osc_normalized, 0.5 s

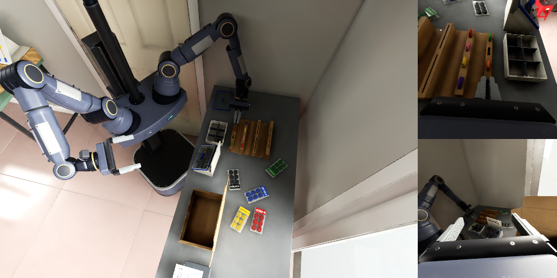R 385 -219 393, 39 91 -16, 90 -41 -12, 110. L 422 344 37, 35 -57 -74, -85 -52 0, 7. Base. Camera 869 -263 1131, -38 32 -87, 70 71 -4

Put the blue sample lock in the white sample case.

[0.000, 0.000, 0.000, 0.000, 0.000, 0.000, -1.00, -0.022, -0.176, 0.197, -0.065, 0.109, 0.033, 0.87, 0.000, 0.000, 0.000]
